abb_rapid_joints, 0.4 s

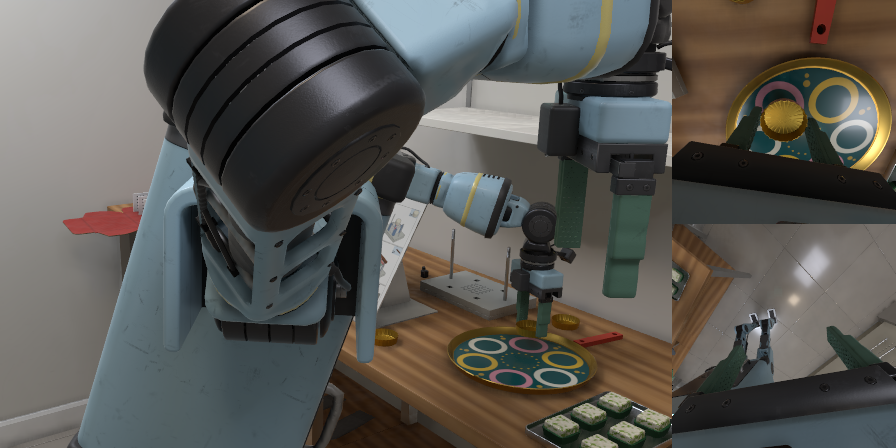R joints 16 121 40 121 -44 100 -133, 290 -320 442, 0 0 -100, 0 -100 0, 110. L joints 88 68 -85 84 84 -76 35, 477 491 51, -1 -1 -100, 32 -95 1, 59. Torso joints 468. Base. Camera 98 -856 603, -1 97 -25, 100 1 2
T_ROB_R: MoveAbsJ [16.0,121.3,39.7,121.1,-44.0,99.7,-132.6], vmax, fine, tool0;
T_ROB_R: g_MoveTo 110.0;
T_ROB_L: MoveAbsJ [88.1,67.8,-84.6,84.0,84.4,-76.0,35.1], vmax, fine, tool0;
T_ROB_L: g_MoveTo 58.8;
Set_torso [468.3];
Set_base [0.0,0.0,0.0];

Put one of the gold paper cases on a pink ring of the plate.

T_ROB_L: MoveAbsJ [87.8,67.8,-84.6,84.1,84.0,-75.5,35.3], vmax, fine, tool0;
T_ROB_L: g_MoveTo 58.0;
Set_base [-0.1,0.1,0.0];
